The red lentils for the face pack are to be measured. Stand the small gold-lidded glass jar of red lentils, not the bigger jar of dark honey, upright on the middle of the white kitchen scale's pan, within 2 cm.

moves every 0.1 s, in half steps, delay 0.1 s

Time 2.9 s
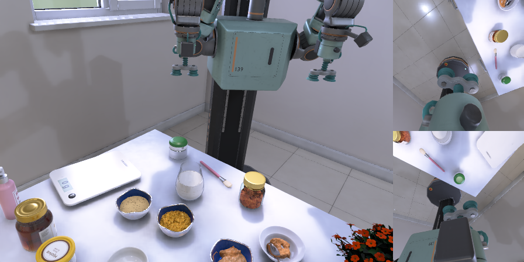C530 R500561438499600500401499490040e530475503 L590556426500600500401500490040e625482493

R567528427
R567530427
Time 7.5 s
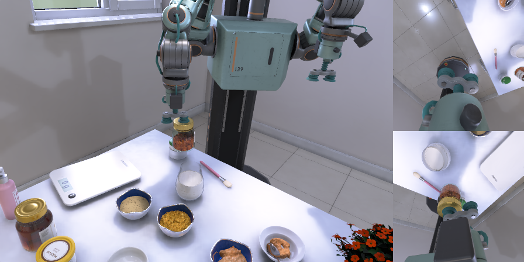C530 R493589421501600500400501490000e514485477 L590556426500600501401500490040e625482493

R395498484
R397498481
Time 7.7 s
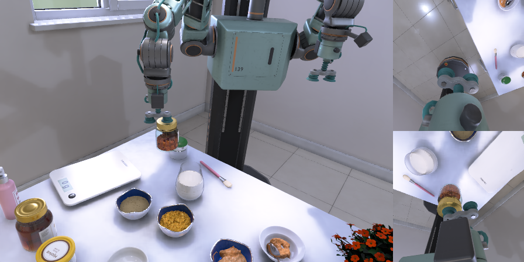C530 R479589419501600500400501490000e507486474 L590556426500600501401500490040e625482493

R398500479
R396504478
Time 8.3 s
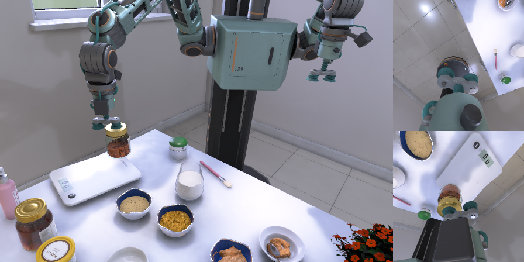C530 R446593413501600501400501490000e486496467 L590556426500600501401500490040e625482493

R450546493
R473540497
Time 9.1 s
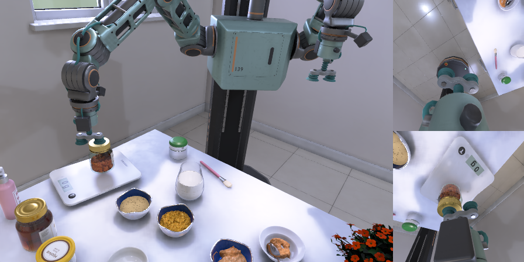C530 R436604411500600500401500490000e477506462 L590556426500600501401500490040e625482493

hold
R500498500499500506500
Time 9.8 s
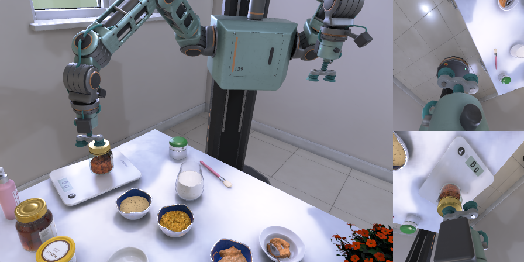C530 R436605411499600500401499490000e478507461 L590556426500600501401500490040e625482493

R500508500
R500508500
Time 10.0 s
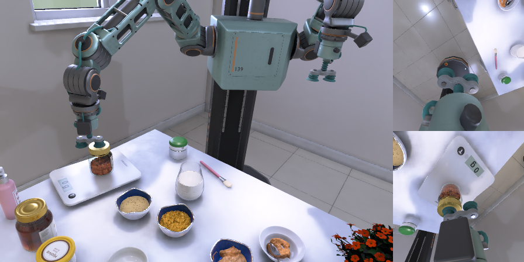C530 R436607412499600500401499490000e477508461 L590556426500600501401500490040e625482493

R500508500
R500510500
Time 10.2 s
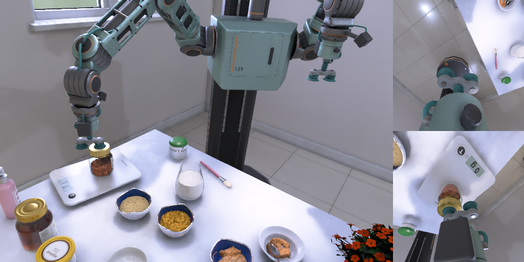C530 R436608411499600499401499490000e477508460 L590556426500600501401500490040e625482493

R500498500
hold
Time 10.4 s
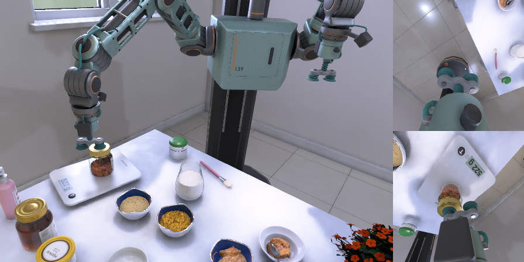C530 R436608411499600499401499490000e477509460 L590556426500600501401500490040e625482493

hold
hold
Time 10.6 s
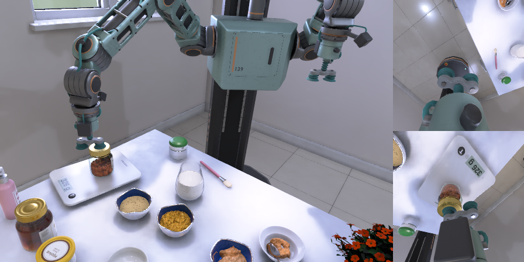C530 R436608411499600499401499490000e477508460 L590556426500600501401500490040e625482493

hold
hold
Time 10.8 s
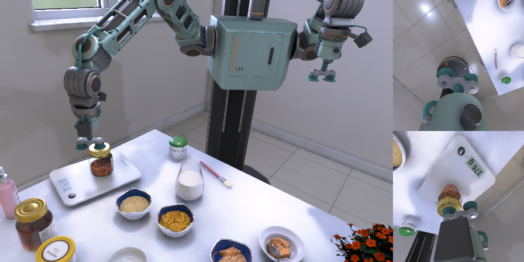C530 R436608411499600500401499490000e477508460 L590556426500600501401500490040e625482493

R500500500500500500530
R500502500
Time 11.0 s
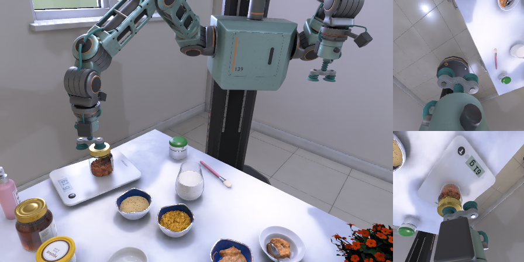C530 R436608411499600500401499490000e477508460 L590556426500600501401500490040e625482493

hold
hold
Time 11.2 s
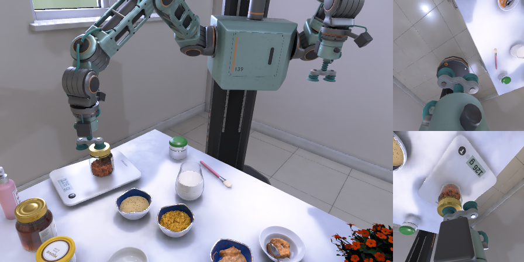C530 R436608411501600500401501490040e476509461 L590556426500600501401500490040e625482493

R500496500
R500490500
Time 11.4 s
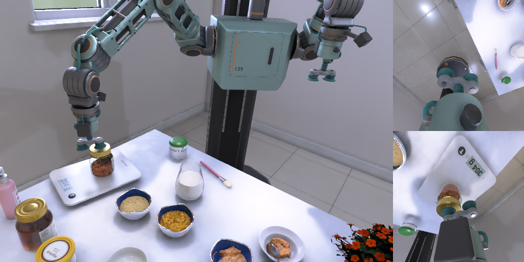C530 R436608411499600500401499490040e477508460 L590556426500600501401500490040e625482493

R500474500
R500456500
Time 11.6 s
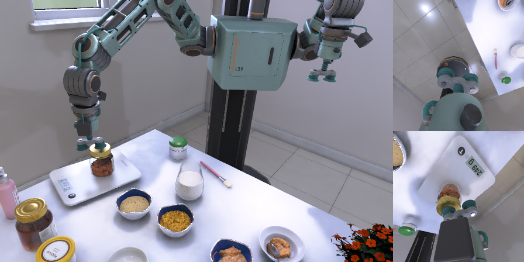C530 R436607411499600500401499490040e477508460 L590556426500600501401500490040e625482493

R500440500
R500430500
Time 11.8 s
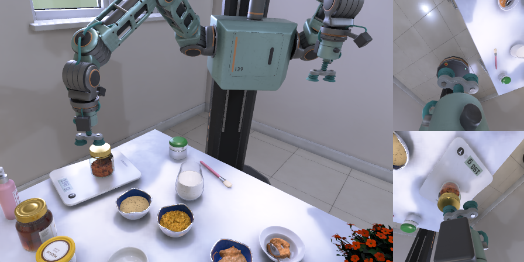C530 R436602411499600499401499490040e478505462 L590556426500600501401500490040e625482493

R500428500
R500434500
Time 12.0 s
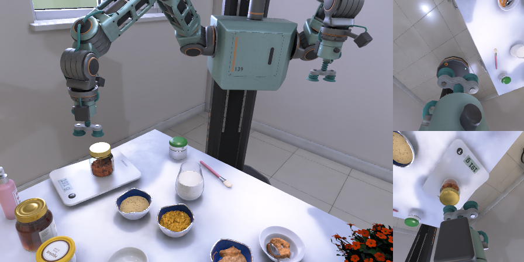C530 R436594411499600499401499490040e479501465 L590556426500600501401500490040e625482493

R500450500502500501500
R500468500
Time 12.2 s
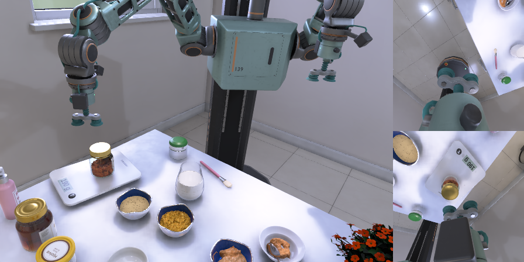C530 R436587411499600499401498490040e479498468 L590556426500600501401500490040e625482493

R500484500
hold
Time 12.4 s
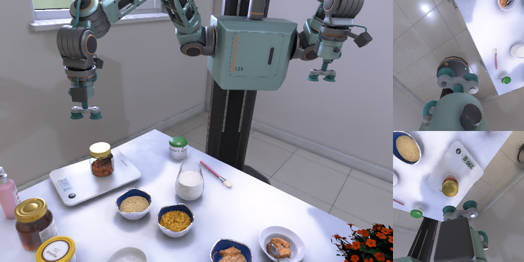C530 R436583412498600500401498490040e480496469 L590556426500600501401500490040e625482493

hold
hold
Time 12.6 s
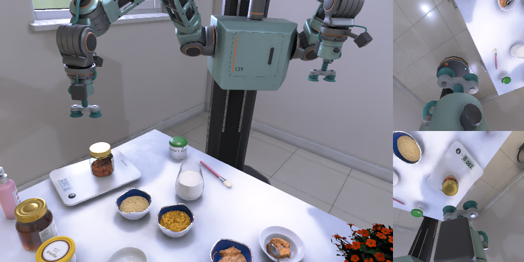C530 R436582412498600500401498490040e480496469 L590556426500600501401500490040e625482493

hold
hold
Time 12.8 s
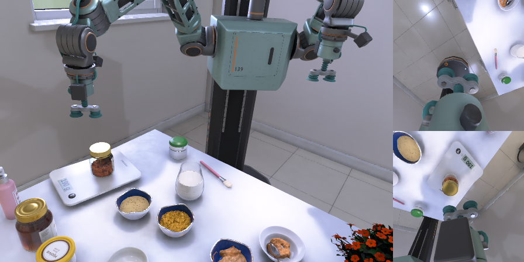C530 R436583412498600500401498490040e480496469 L590556426500600501401500490040e625482493

hold
hold
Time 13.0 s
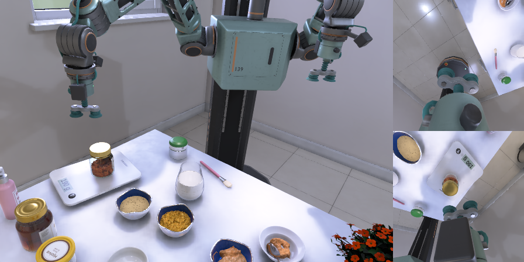C530 R436583412498600500401498490040e480496469 L590556426500600501401500490040e625482493

hold
hold
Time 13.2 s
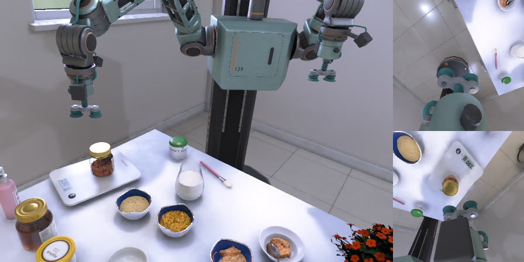C530 R436583412498600500401498490040e480496469 L590556426500600501401500490040e625482493

done
